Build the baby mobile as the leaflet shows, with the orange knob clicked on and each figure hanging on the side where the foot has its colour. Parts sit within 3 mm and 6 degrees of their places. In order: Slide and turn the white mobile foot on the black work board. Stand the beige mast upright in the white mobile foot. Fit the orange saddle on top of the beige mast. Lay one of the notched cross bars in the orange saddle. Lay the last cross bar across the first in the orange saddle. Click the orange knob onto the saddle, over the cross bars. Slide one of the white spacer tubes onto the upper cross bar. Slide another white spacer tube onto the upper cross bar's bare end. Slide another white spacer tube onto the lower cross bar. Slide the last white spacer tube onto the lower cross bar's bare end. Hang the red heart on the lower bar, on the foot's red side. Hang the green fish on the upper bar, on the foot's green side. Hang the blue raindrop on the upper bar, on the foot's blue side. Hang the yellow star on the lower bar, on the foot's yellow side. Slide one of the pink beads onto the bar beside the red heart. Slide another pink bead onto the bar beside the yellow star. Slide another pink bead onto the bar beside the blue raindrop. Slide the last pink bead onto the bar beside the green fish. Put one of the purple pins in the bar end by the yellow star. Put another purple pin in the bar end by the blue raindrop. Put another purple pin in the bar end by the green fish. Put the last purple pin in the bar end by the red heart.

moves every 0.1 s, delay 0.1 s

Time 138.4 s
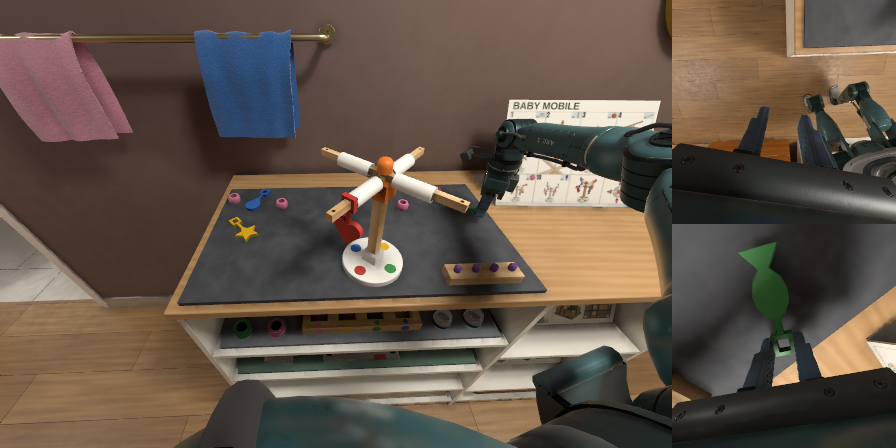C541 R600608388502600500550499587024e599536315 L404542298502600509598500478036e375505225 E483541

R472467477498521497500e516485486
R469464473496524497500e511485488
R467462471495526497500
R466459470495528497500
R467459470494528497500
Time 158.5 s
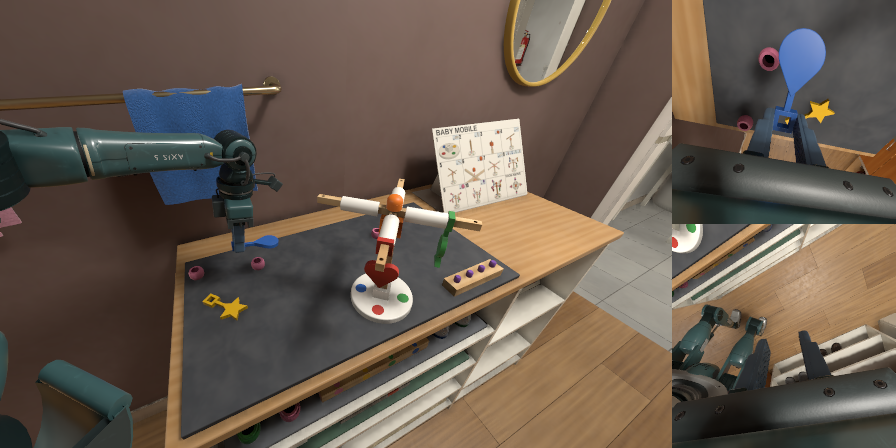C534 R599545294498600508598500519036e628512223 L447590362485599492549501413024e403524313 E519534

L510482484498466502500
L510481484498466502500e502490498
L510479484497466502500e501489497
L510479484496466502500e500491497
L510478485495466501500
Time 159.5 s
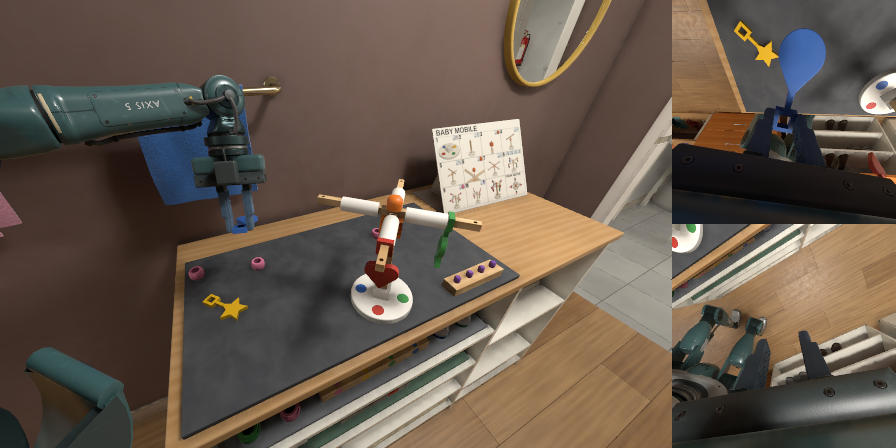C534 R599545294498600508598500519036e628513223 L459566346508594466597500524024e402517310 E519534

L515476494487468494500
L517478498485471491500
L520482503484473487500
L522486508484475483500
L524490513483478480500
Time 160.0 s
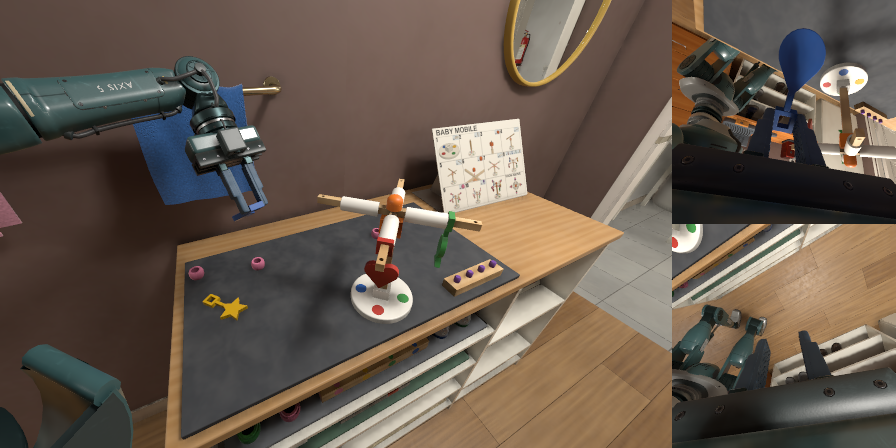C534 R599545294498600508598500519036e628513223 L468554345545578457569500572024e400517308 E519534

L525494518484481477500
L526499522485483474500
L527502525486485473500
L527506527487487472500
L525508527489489473500e511524513
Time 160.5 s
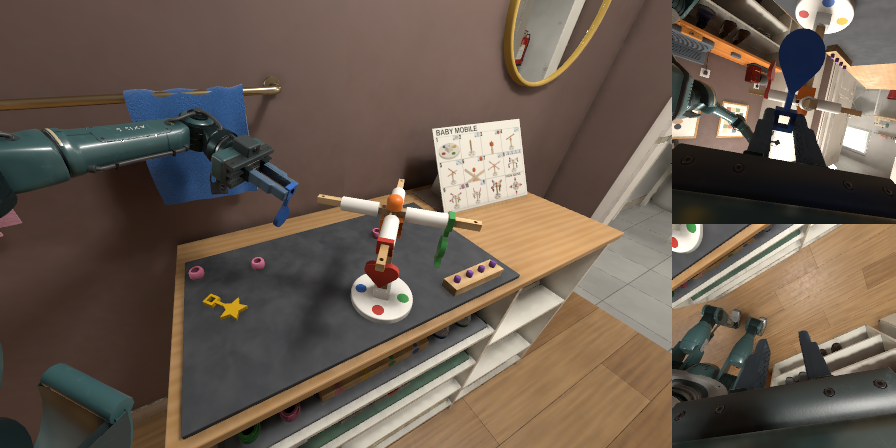C534 R599545294498600508598500519036e628513223 L483552356586533461542501591024e399528311 E519534

L520508523492491477500
L515507516495493483500
L508504508498496491500
hold
hold
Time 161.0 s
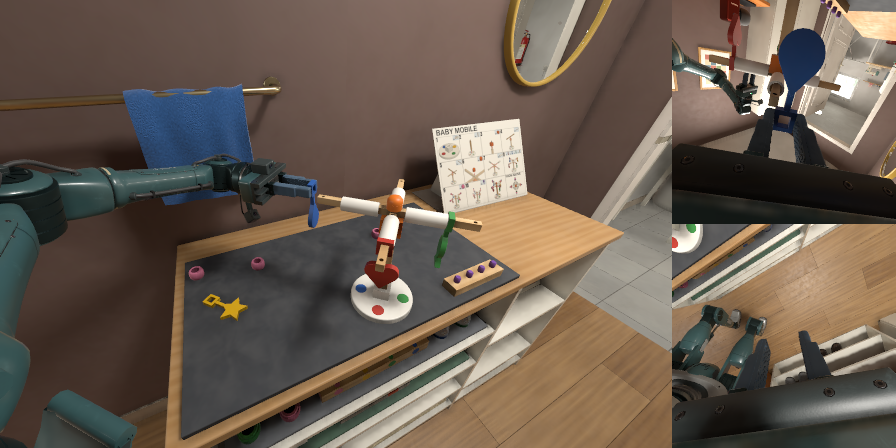C534 R599545294498600508598500519036e628513223 L491555365596500470530500596024e404538316 E519534

hold
L501504493500501501500
L502508486500502502500
L504506488500501502500
L507502493
L509501495
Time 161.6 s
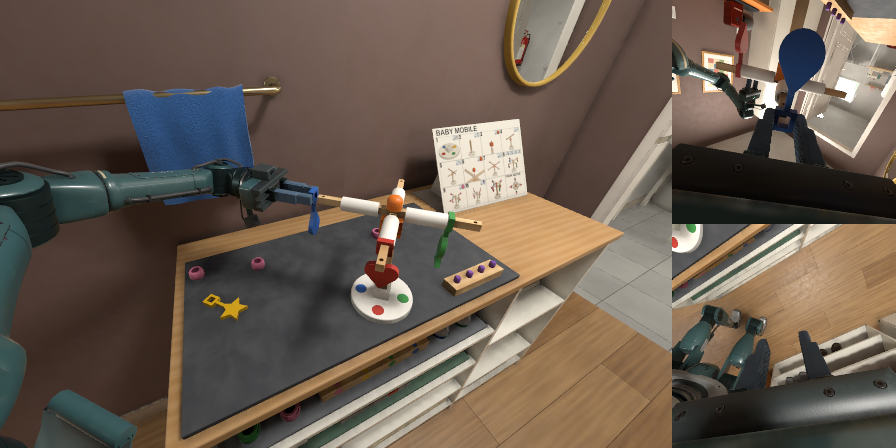C534 R599545294498600508598500519036e628513223 L491557362595502469531501595024e402538315 E519534

L509501496
hold
L502500500
hold
hold
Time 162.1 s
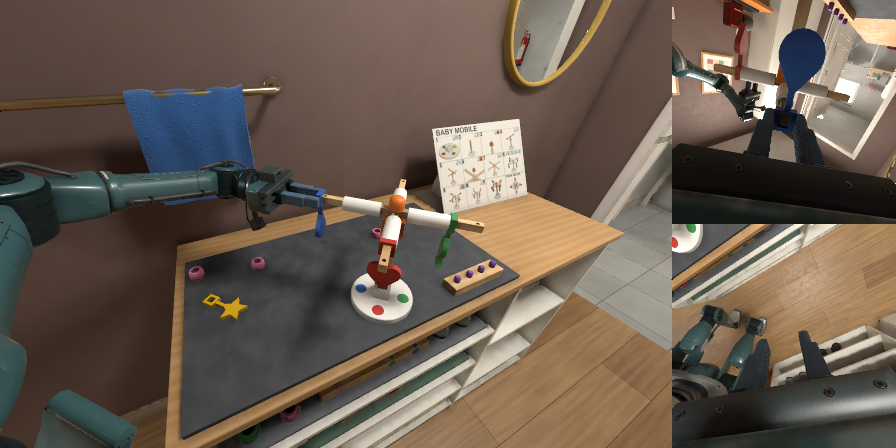C534 R599545294498600508598500519036e628513223 L495558360595502469531501595024e403538315 E519534

hold
hold
hold
L507500497
L515500495
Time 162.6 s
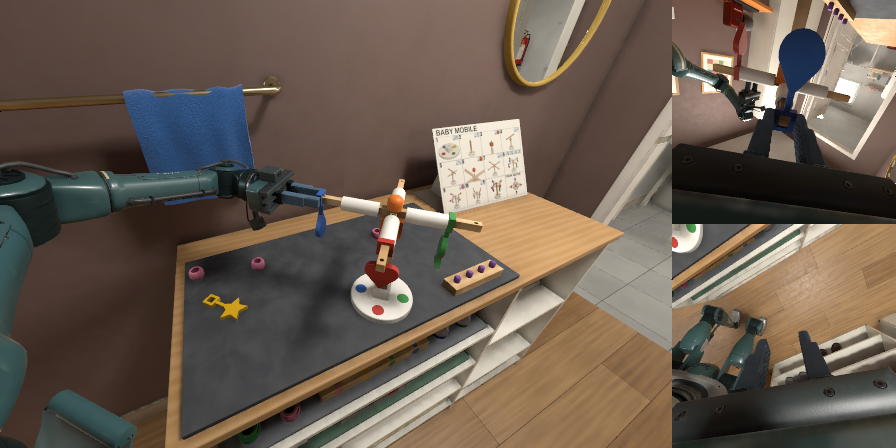C534 R599545294498600508598500519036e628513223 L495558360595502469531501595024e403538316 E519534

L519500494
L519500494
L515500495
L511500497
L506500498
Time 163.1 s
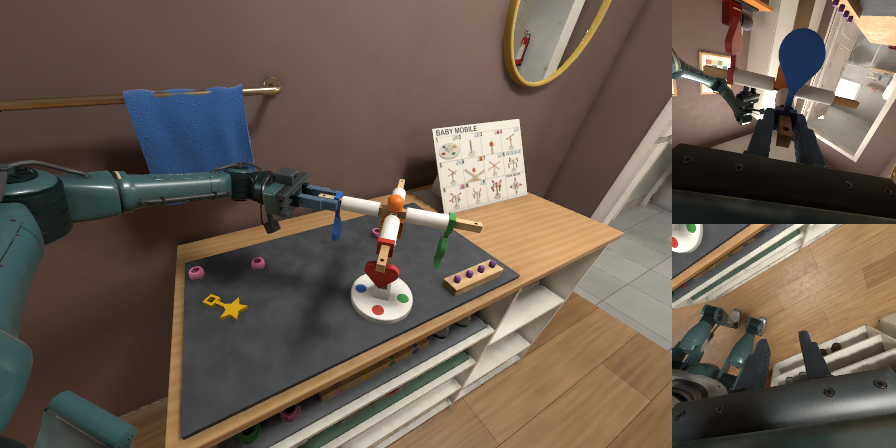C534 R599545294498600508598500519036e628513223 L504558357595502469531501595024e405538317 E519534

hold
hold
hold
L501500500
L502500500
L502500500
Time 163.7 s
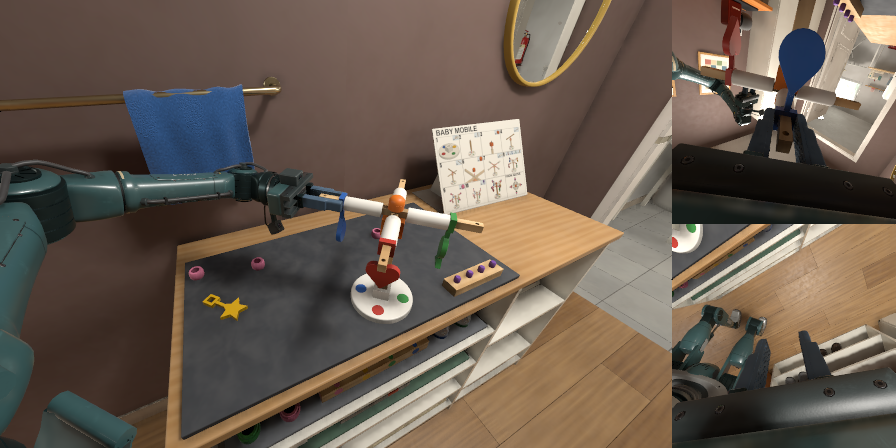C534 R599545294498600508598500519036e628513223 L506558356595502469531501595024e406538318 E519534

hold
hold
L501500500e502496501
L502500499
hold
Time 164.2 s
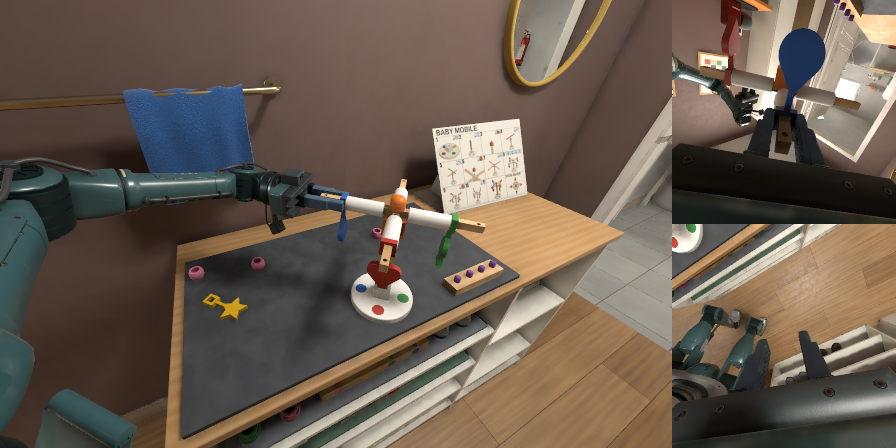C534 R599545294498600508598500519036e628512223 L506557356595502469531501595024e406537318 E519534

hold
hold
L500500501500500500515
L500500500500500500512
hold
hold
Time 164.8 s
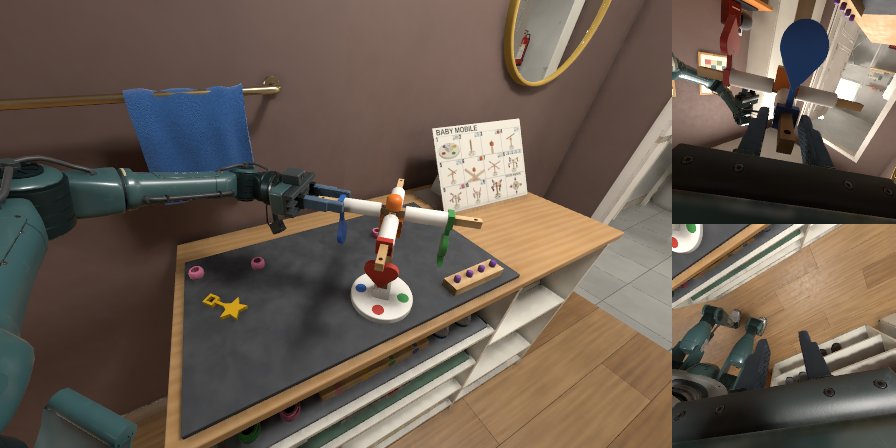C534 R599545294498600508598500519036e628512223 L507557356595502469531501595036e406537318 E519534

hold
hold
hold
hold
L488500504
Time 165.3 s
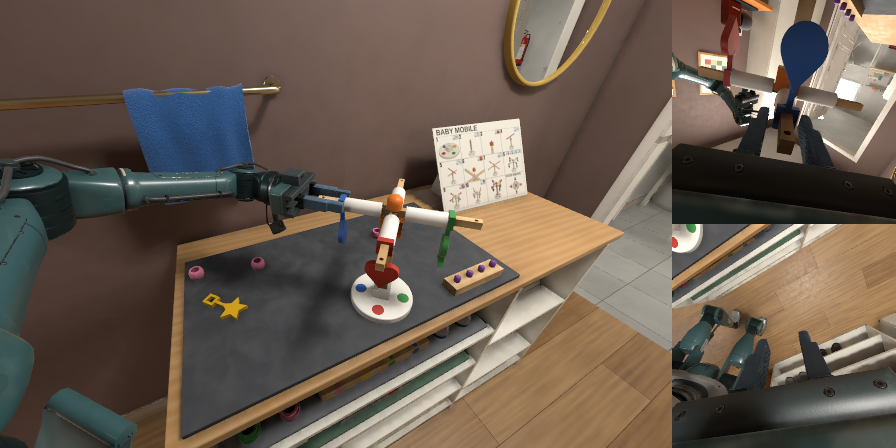C534 R599545294498600508598500519036e628512223 L507557356595502469531501595036e406537318 E519534

L476499508
L469499510
L469499508
L472499501501501502500
L474498492501502505500
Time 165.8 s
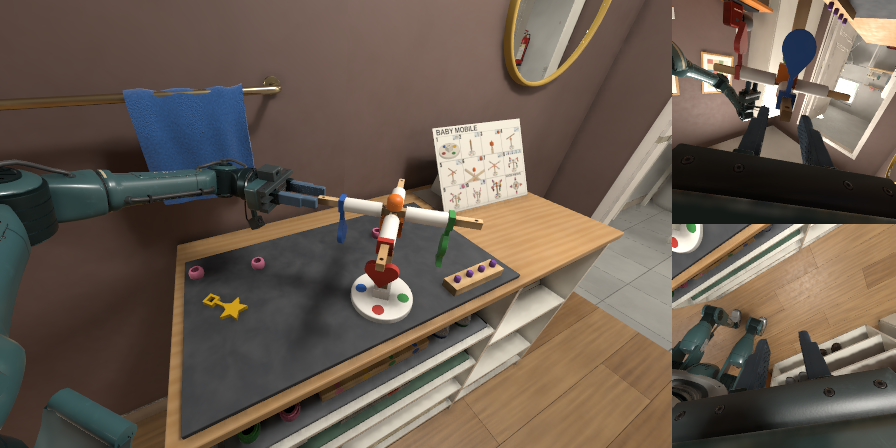C534 R599545294498600508598500519036e628512223 L493557360595503469531501595036e402538315 E519534

L471495480503504510500
L467493470505506514500
L467490463508508518500
L469488460510511522500e480486475
L474487461512515524500e488485482
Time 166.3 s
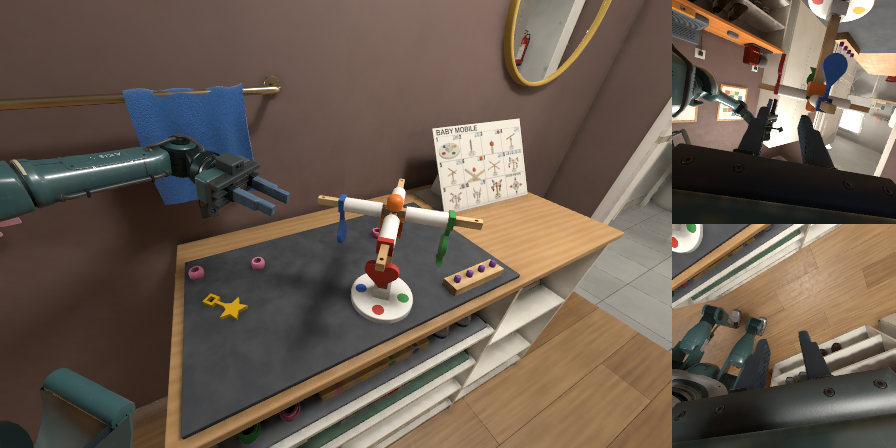C534 R599545294498600508598500519036e628512223 L476553345587529461541500591036e390534304 E519534

L479487464513517525500e496485491
L483487469515519524500e503483499
L488487474516521522500e509478504
L492488480517523519500
L494489485518525517500
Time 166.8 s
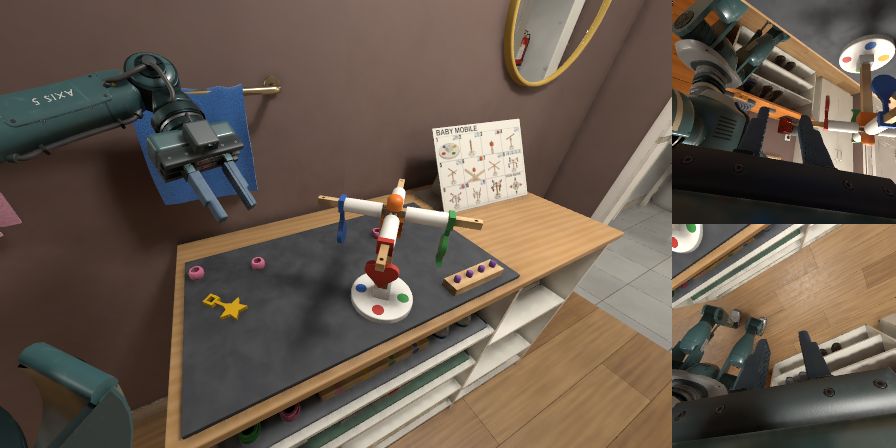C534 R599545294498600508598500519036e628513223 L466547329554570453566500575036e388525299 E519534

L495491490518526514500
L496492494518527511500
L498493499517528508500
L499494503517528506500
L499496506516529504500e509488502
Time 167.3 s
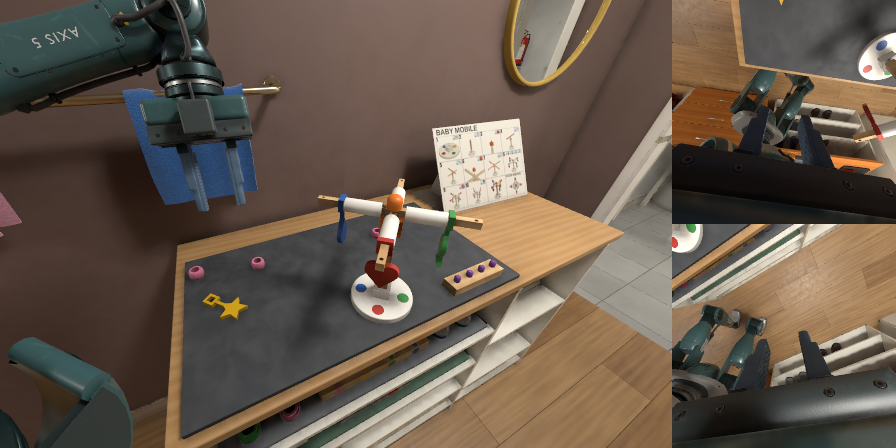C534 R599545294498600508598500519036e628512223 L464542324513593466594500534036e396514303 E519534

L499497509515530502500e507490501
L500499512514530500500
L500500514513530499500
L500502516511531498500
L501502518509532496500
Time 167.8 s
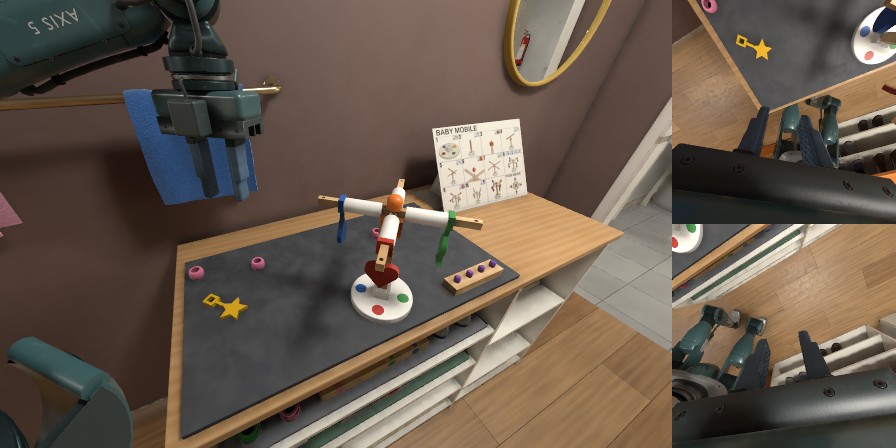C534 R599545294498600508598500519036e628512223 L463541331498600494596501472036e399510304 E519534

L500504519508532496500
L499504519507530496500
L500504516504524496500
L500503511502517497500e497503499
L500502506502509499500
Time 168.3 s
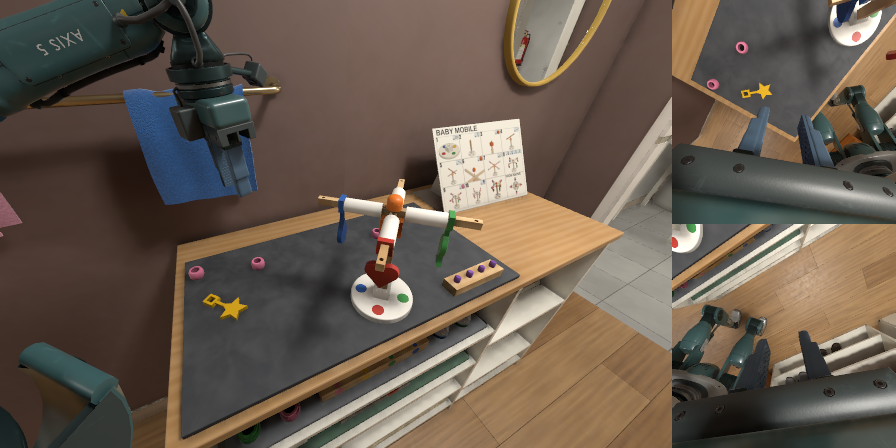C534 R599545294498600508598500519036e628513223 L463543340506600505569500427036e398515305 E519534

hold
L500500500500500500500
hold
hold
B500500503
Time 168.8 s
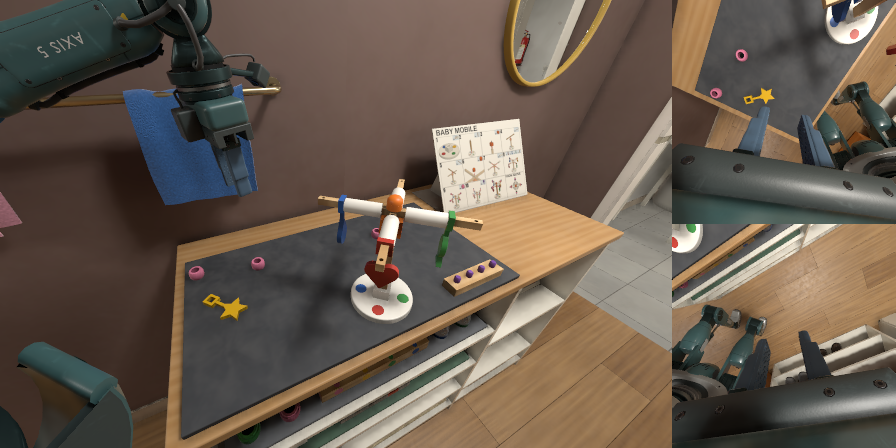C534 R599545294498600508598500519036e628513223 L463544341506600506565500424036e397515305 E519534

B500500509
B500500515
B500500520
B500500526
B500500532
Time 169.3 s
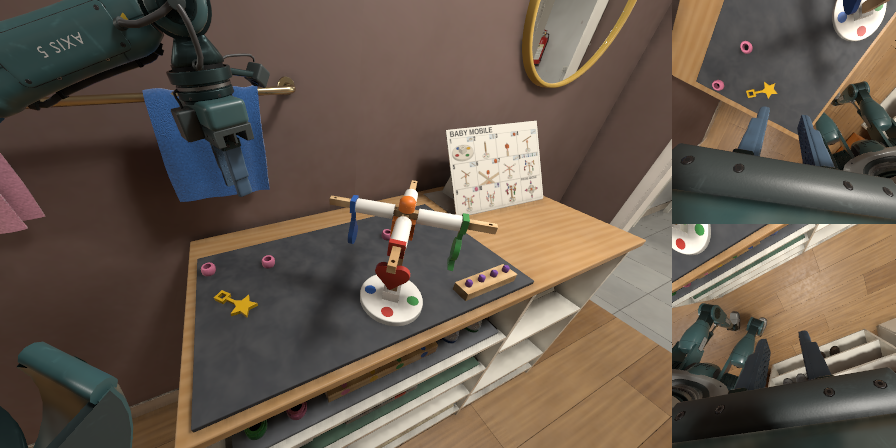C534 R599545294498600508598500519036e628513222 L463544341506600506565500424036e398515306 E519534

B500500537
B500500542
B500500548
B500500552
B500500557
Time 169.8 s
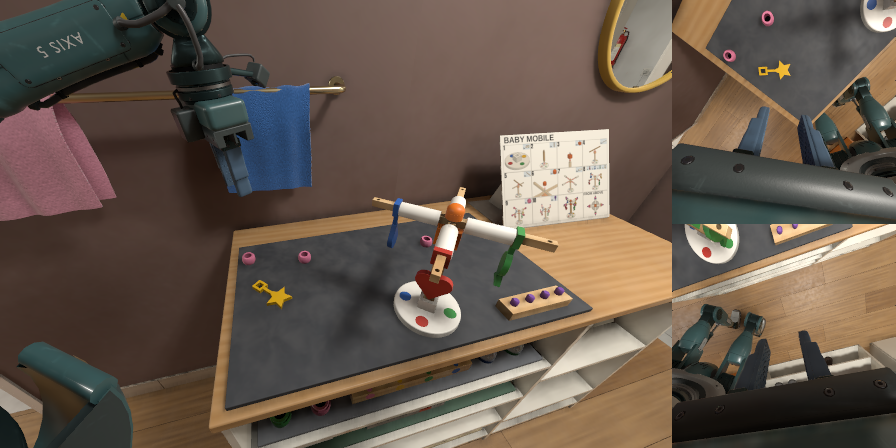C534 R599545294498600508598500519036e628513220 L463544341506600506565500424036e399515307 E519534

B500500561
B500500565
B500500569
B500500572
B500500575
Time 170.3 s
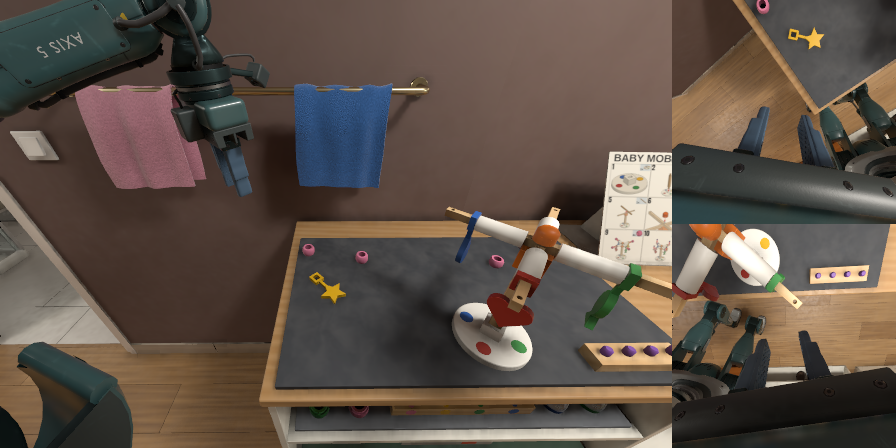C534 R599545294498600508598500519036e628513219 L463544341506600506565500424036e400515308 E519534

B500500578
B500500580
B500500581
B500500582
B500500583
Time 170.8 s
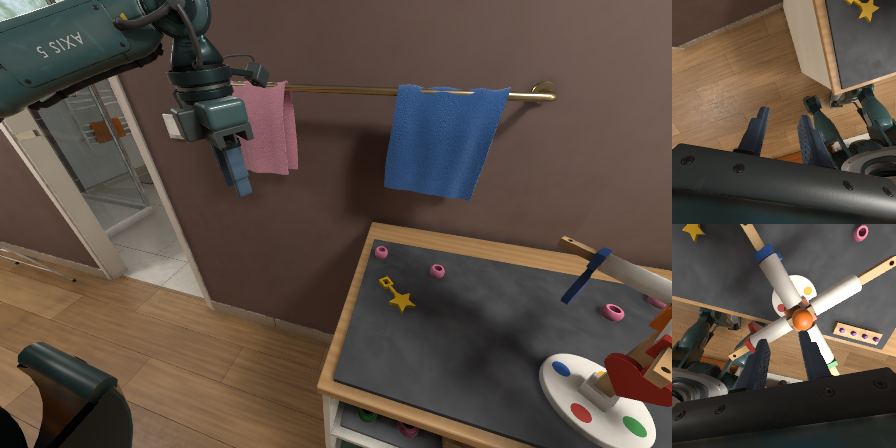C534 R599545294498600508598500519036e628513219 L463544341506600506565500424036e400515308 E519534

B500500583
B500501583
B499501584
B499500583
B500500581
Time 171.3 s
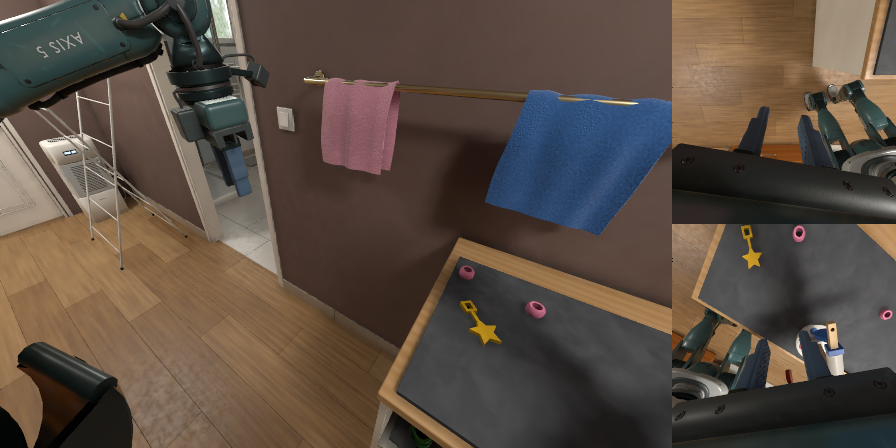C534 R599545294498600508598500519036e628512219 L463544341506600506565500424036e400515308 E519534

B500500580
B500500577
B500500575
B500500573
B500500569
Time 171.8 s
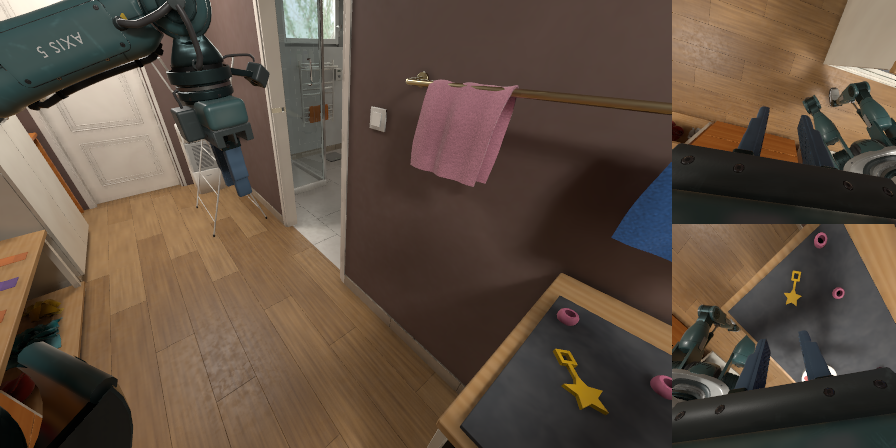C534 R599545294498600508598500519036e628513223 L463544341506600506565500424036e397515305 E519534

B500500566
B500500562
B500500559
B500500553
B500500548
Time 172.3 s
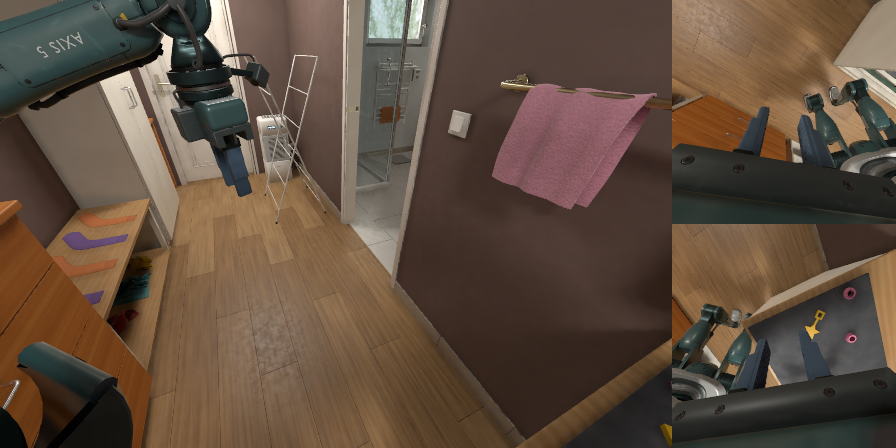C534 R599545294498600508598500519036e628513220 L463544341506600506565500424036e399515307 E519534

B500500543
B500500539
B500500533
B500500528
B500500521
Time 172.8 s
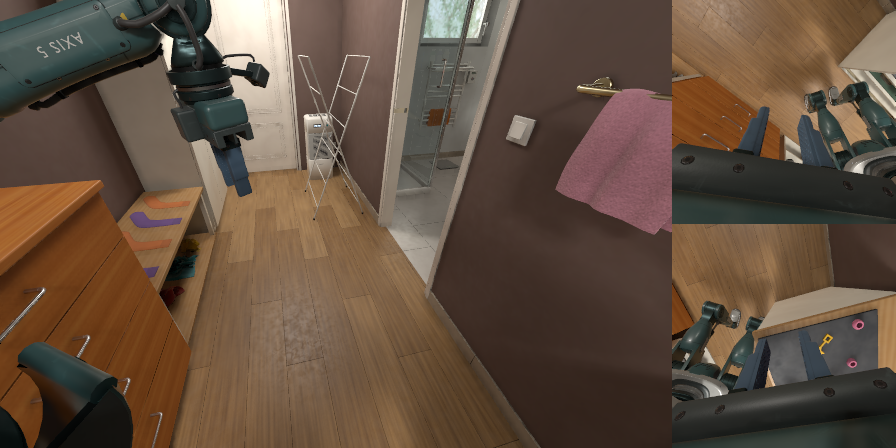C534 R599545294498600508598500519036e628513222 L463544341506600506565500424036e398515306 E519534

B500500516
B500500510
hold
hold
hold
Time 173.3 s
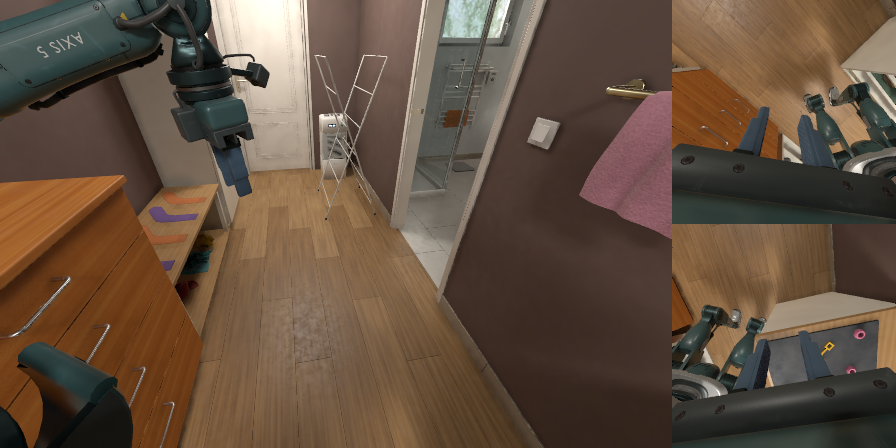C534 R599545294498600508598500519036e628513223 L463544341506600506565500424036e397515305 E519534

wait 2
E496499
E480499
E454499
E423500
E395499
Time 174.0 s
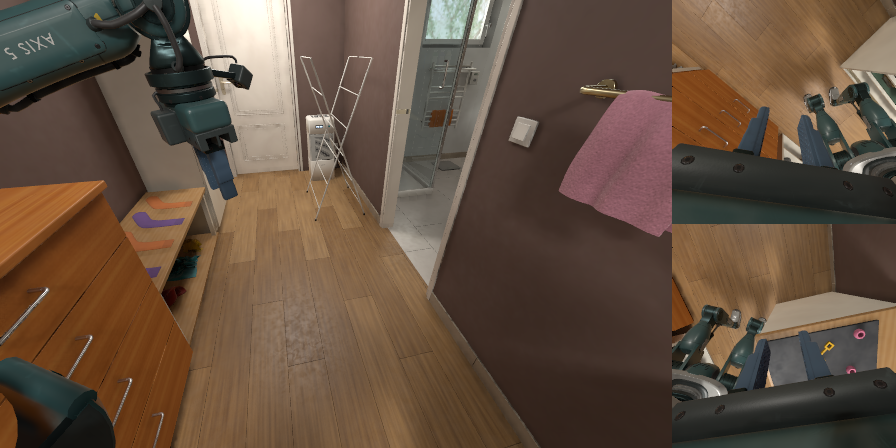C534 R594545301498600508596500526036e628513233 L455544338506600506571500429036e392515297 E515534

E370499
E353499
E342499
E338499
E341499
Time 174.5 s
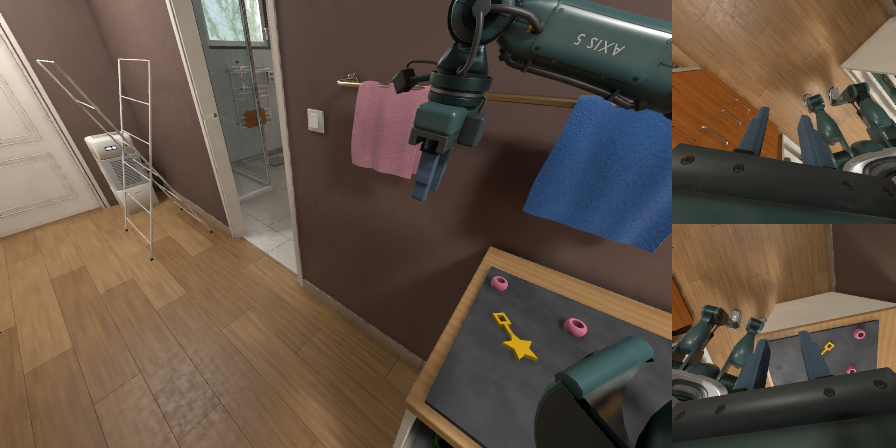C534 R526545344493600505557500582036e596513314 L396544283500600509600500492036e374515211 E475534

E353499
E373499
E398499
E428499
E459499
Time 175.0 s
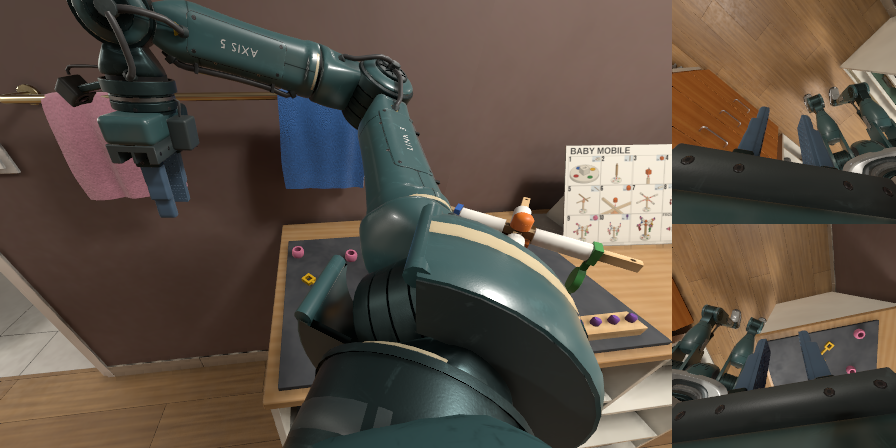C534 R443545332492600499488500599036e515513355 L386544199495600507580500560036e418516131 E433534

hold
hold
hold
hold
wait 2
R498508504499493502500
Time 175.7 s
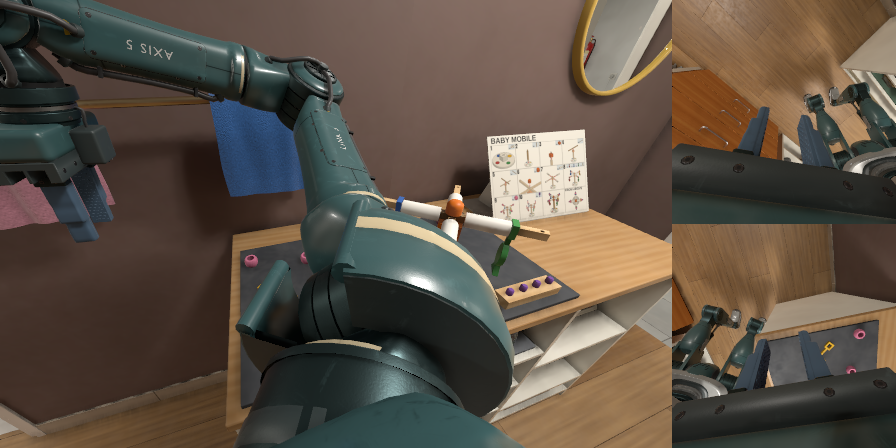C533 R424545319492600497469500595036e491513356 L394544178493600505567500574036e438516117 E422533

R497517509498485504500
R497525515497477505500
R498530517497471506508
R501532517496468506500
R504532517495467505500
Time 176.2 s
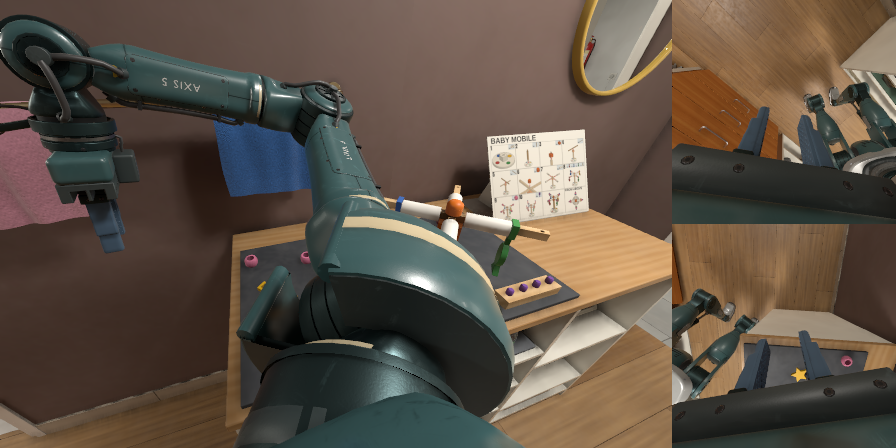C533 R423555324487599490440500580040e496522360 L394544178493600506567500574036e438516117 E422533

R507531517494466504500
R509529517494466503500
R511529518494466503500
R513529519494466502500
R516529520494466501500e507507501
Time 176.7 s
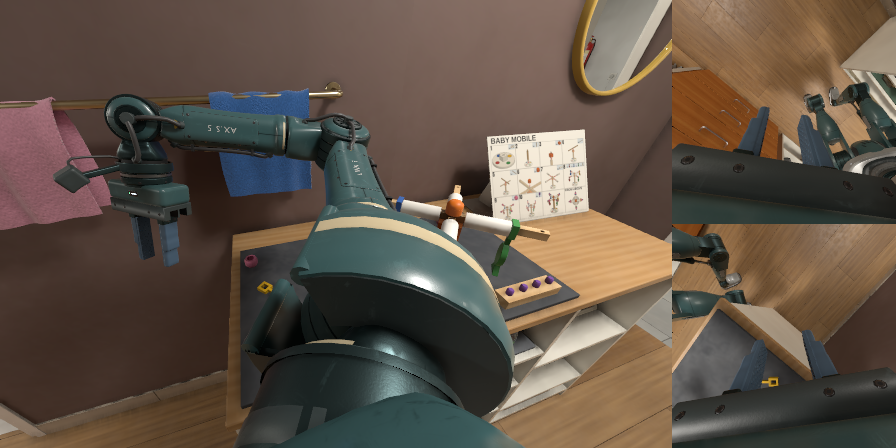C533 R427573334492596472404500528044e504533363 L394544178493600506567500574036e438516117 E422533

R518528521494467501500e502503500
R520528522494466500500
R521528524494466499500
R522528525495466498500
R524528527496466497500
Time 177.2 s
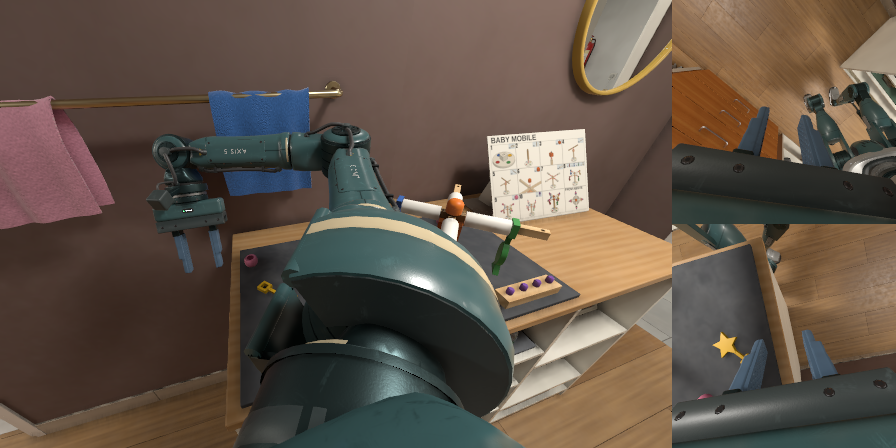C533 R437588346514592462407500465044e505536363 L394544178493600506567500574036e438515117 E422533

R526527529496467497500
R526525529496469497500
R521520524497475497500
R516514518498481498500
R508507509499490499500
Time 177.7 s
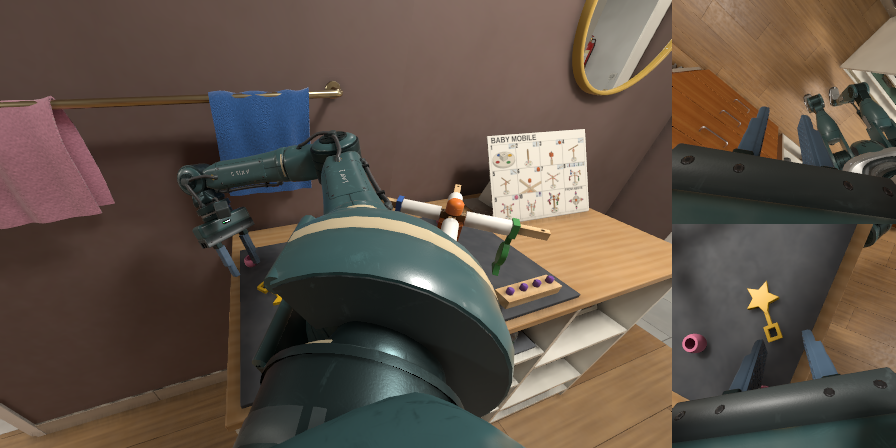C533 R451602361540587471442500419044e501539363 L394544178493600505567500574036e438515117 E422533

R503502503
hold
R500500500
R500502500
R503509498501500500500
R506517497
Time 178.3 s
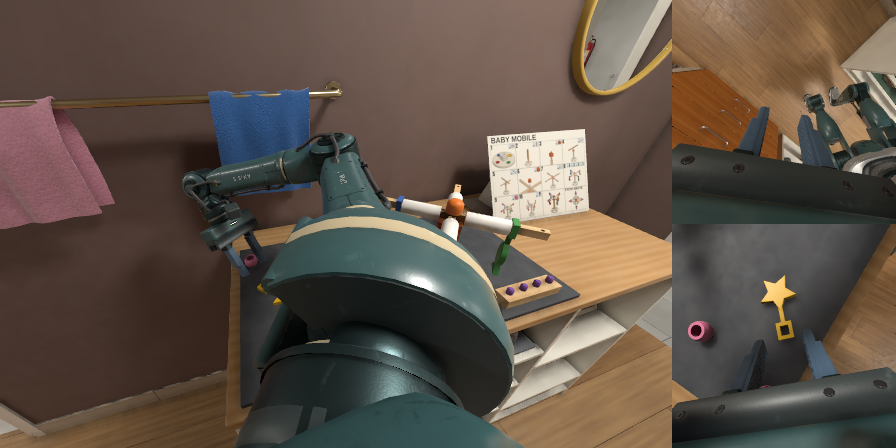C533 R453604364543586474449499414044e501539363 L394544178493600505567500574036e438515117 E422533

R509522496501500500500
R509522495
R508519494
R507515496
R504508498
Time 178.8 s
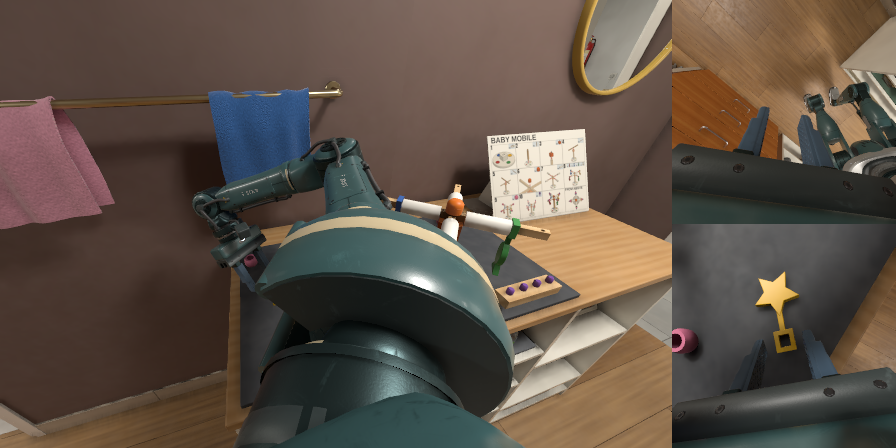C533 R457615361543587475449501414044e503542363 L394544178493600505567500574036e438515117 E422533

hold
R500500500
hold
R500500500500500500460
R500500500500500500460
R500500500500500500460
R500500500500500500466
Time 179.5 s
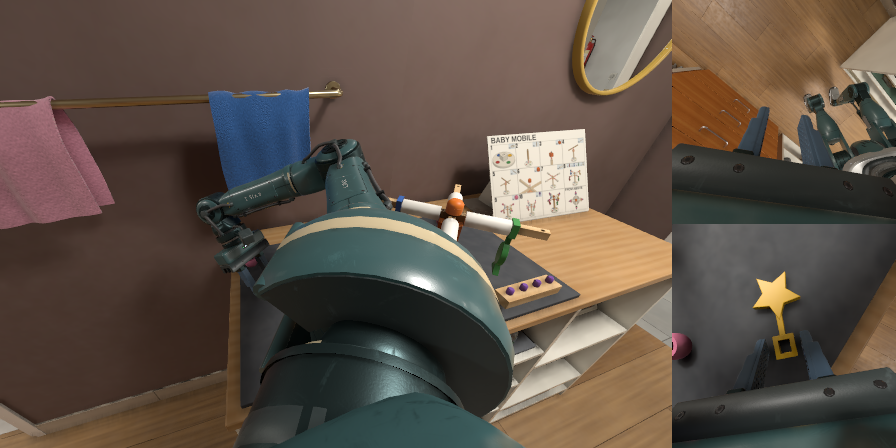C533 R458617361543587475449501414034e504542363 L394544178493600505567500574036e438515117 E422533

hold
hold
hold
hold
R500490500500501500500e503496499
R498481499500502500500e505494499
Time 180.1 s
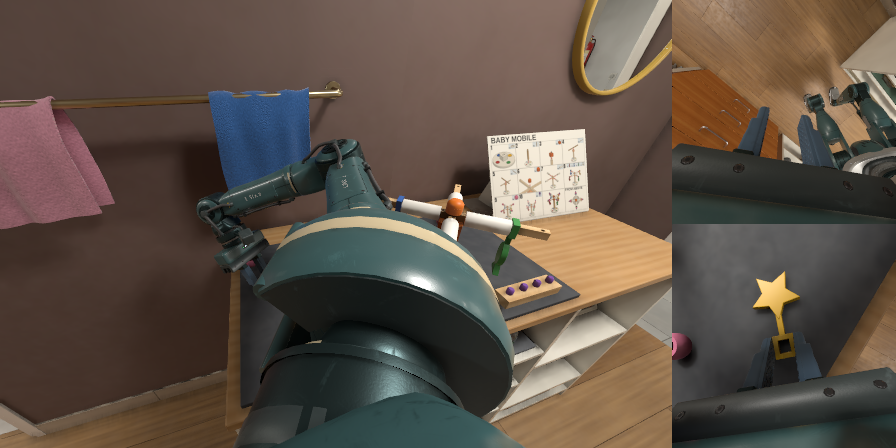C533 R459617361543587475449501414024e504542363 L394544178493600505567500574036e438516117 E422533

R494479495501505501500e503495500
R489480490501510501500
R481478485500516501500
R475475480501522501500
R471470476502527501500
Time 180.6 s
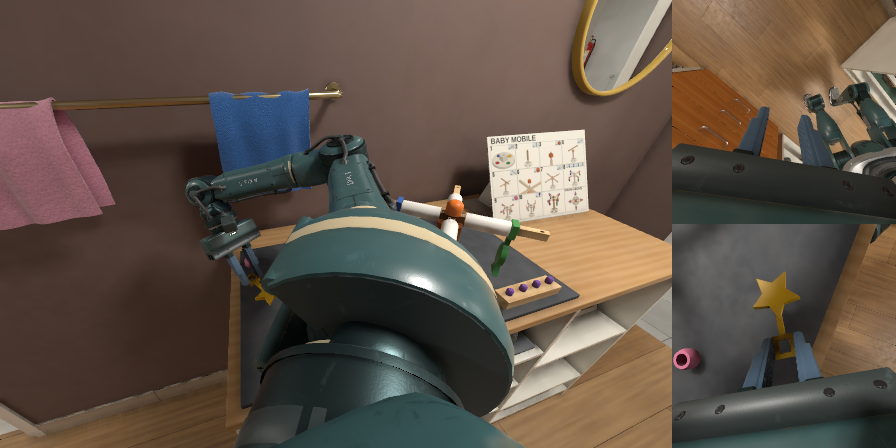C533 R452605355536588468433501426024e505540363 L394544178493600505567500574036e438516117 E422533

R469466473502531502500
R468464473502532502500
R470462474503532501500
R473461474503532501500
R476460476504532501500
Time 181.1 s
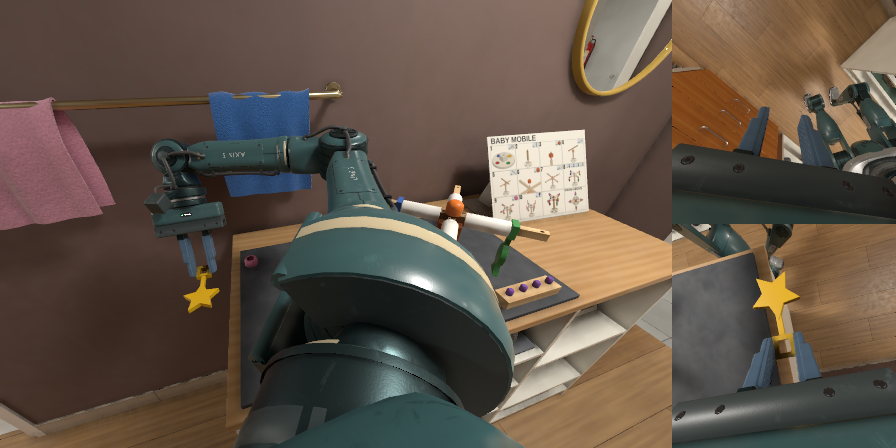C533 R435586341511591460403501476024e504537363 L394544178494600505567500574036e438516117 E422533

R479459478504532500500e500488499
R482458479505532500500e497485498
R487460481506531499500
R491460483506531498500
R494462485506531496500
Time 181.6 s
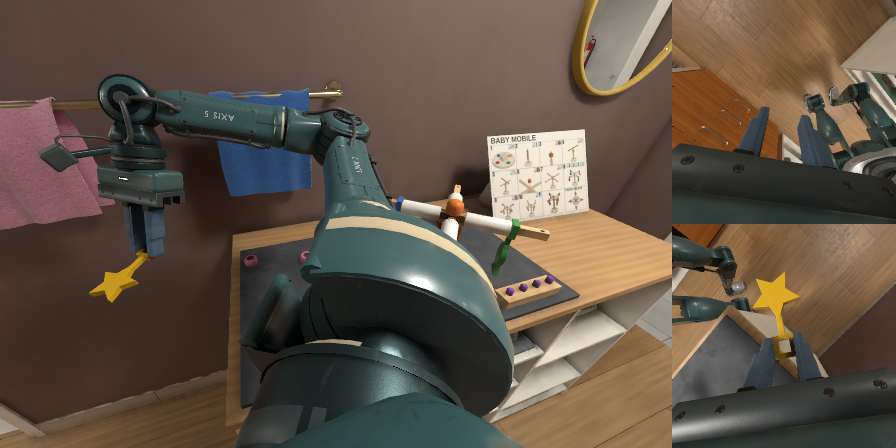C533 R425563329488594469406500535024e503530363 L394544178494600506567500574036e438516117 E422533

R496463486507532495500
R498466488507531495500
R500468490506530494500e486472490
R501470491505530493500
R501473491505528493500
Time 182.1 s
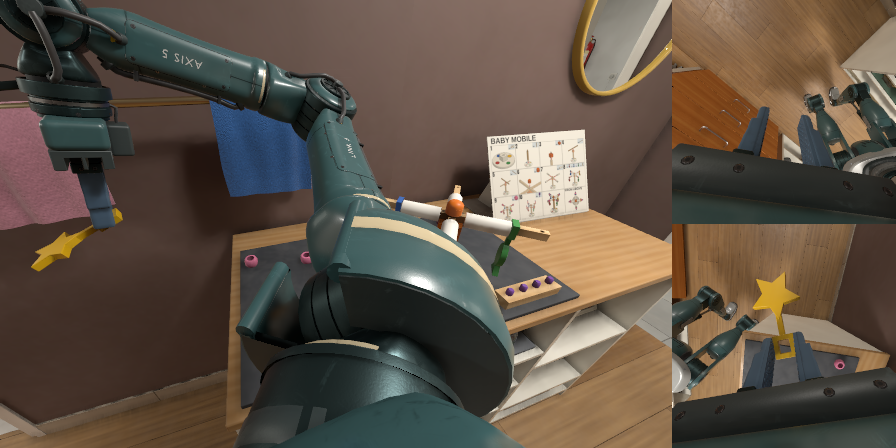C533 R424545323485598488437500578024e496518359 L394544178493600505567500574036e438516117 E422533

R501479492504522494500
R501486495502515495500
R500493498501508497500
hold
hold
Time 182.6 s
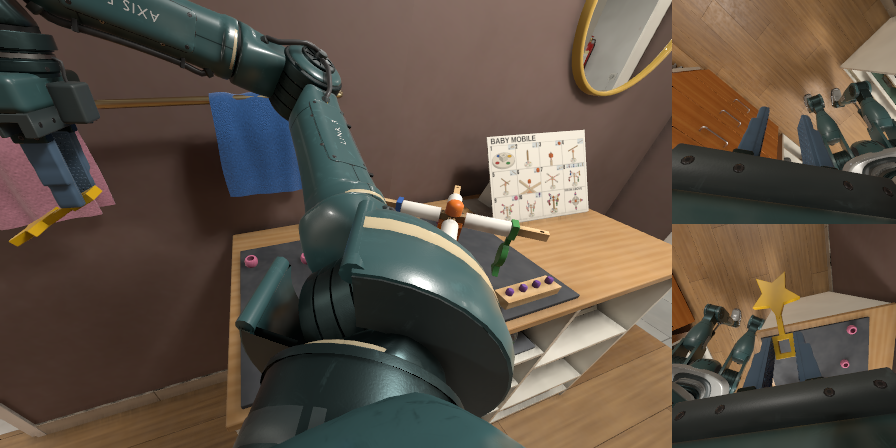C533 R424535319492600498469499595024e490509354 L394544178493600505567500574036e438516117 E422533

hold
B497498497
B490492487
B480485474
R503500502499501501500 B470478462
B463474454
